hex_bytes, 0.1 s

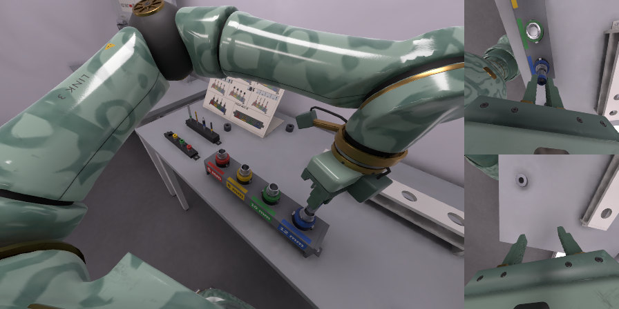R 454 258 -34, 1 100 0, 29 0 96, 62. L 166 270 144, 0 100 1, 93 0 38, 17. Base. Head 23 46. Camera 1311, 0 72 70, 100 0 0

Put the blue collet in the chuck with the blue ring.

8008008008008008006EB802801836800800800FFF800800800800800
